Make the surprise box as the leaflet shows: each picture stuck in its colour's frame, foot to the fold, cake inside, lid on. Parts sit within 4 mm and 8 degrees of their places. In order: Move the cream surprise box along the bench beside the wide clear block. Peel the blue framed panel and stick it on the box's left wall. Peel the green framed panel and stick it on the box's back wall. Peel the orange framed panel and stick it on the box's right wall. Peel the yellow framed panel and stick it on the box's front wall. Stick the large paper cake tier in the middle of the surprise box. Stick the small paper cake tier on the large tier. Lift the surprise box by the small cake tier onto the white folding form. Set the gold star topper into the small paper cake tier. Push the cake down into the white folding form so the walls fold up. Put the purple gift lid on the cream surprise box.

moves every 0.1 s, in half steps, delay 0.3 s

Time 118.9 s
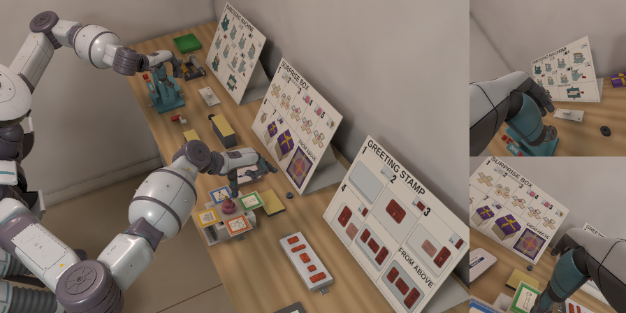C541 R482762517527596511589471535084t521486652i522625654m509555592e395722397 L409748658524594525458533416029t520472653i533424655m510422656e292701690

R492516499
R494518501
R498522500
R500524500
R500528500
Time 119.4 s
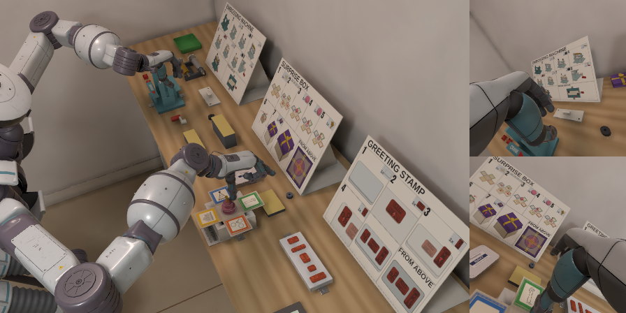C541 R480765517527596511589471535084t521486652i522625654m509555592e394723396 L409748658524594525458533416029t520472653i533424655m510422656e292701690

R502530500
R502530500
R502526500
hold
hold
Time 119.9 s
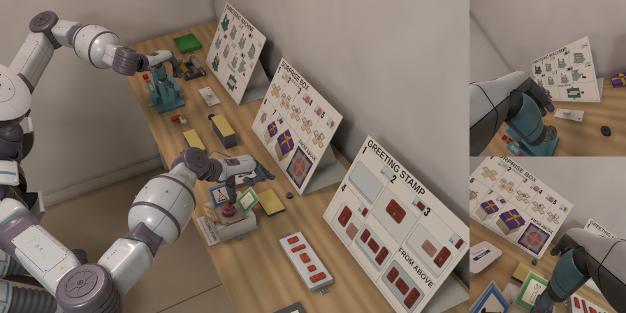C541 R479769517526596510589472535083t521486652i522625654m509555592e394724396 L408748658524594525458533416029t520472653i533424655m510422656e292701690

hold
hold
R500512500t501498499
R500516500
R500522500
